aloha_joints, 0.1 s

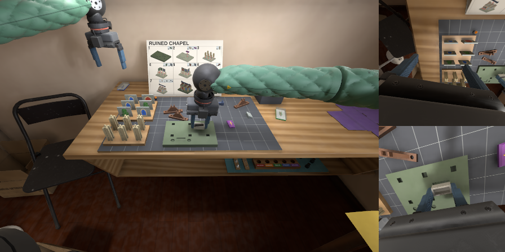R joints 94 24 -92 116 -92 83 -102, 629 90 54, 9 8 -99, 24 -97 -6, 43. L joints 121 67 -108 100 103 -98 32, 733 498 229, 0 0 -100, 0 -100 0, 110. Torso joints 515. Camera 145 23 464, 74 17 -65, 22 -98 0
[2.113, 1.166, -1.883, 1.742, 1.802, -1.717, 0.561, 1.00, 1.642, 0.423, -1.602, 2.023, -1.613, 1.456, -1.776, 0.39, 0.515]

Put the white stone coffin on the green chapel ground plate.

[2.113, 1.166, -1.883, 1.742, 1.802, -1.717, 0.561, 1.00, 1.638, 0.422, -1.607, 2.027, -1.628, 1.452, -1.762, 0.30, 0.515]
